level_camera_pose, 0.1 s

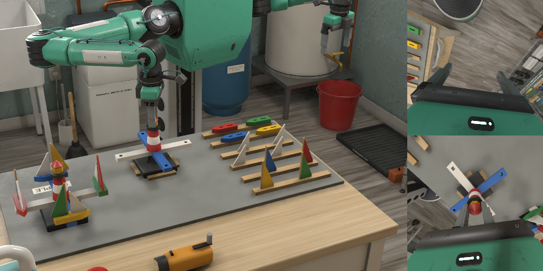R -143 820 1581, 1 100 0, -7 0 -100, 29. L 471 739 2000, 0 100 1, 78 -1 62, 110. Base. Camera 1833, 0 48 88, 100 -1 0
R464705645501600500493500400029 L618685750500600501578499562110 B500500500

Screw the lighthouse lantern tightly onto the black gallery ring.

R465705645501600500493500400040
